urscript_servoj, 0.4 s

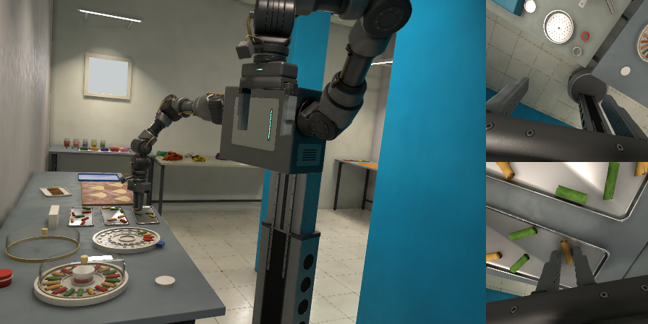R joints 65 94 -120 91 -35 1 -107, 193 -680 27, 0 0 -100, 24 -97 0, 20. L joints 148 39 -139 97 -81 40 132, 488 403 486, 0 0 -100, 0 -100 0, 110. Torso joints 851. Base. Camera 1010 930 509, -67 -74 -13, -75 66 9
servoj([1.1376, 1.6427, -2.0997, 1.5956, -0.6128, 0.0117, -1.8647]) # right
rq_move(208) # right
servoj([2.5785, 0.6877, -2.4187, 1.6920, -1.4086, 0.6991, 2.3042]) # left
rq_move(0) # left
set_torso([0.851])
set_base([0.000, 0.000, 0.0000])

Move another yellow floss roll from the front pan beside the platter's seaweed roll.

servoj([1.1197, 1.6229, -2.1193, 1.5796, -0.5743, 0.0164, -1.8557]) # right
set_base([0.000, 0.000, 0.0001])
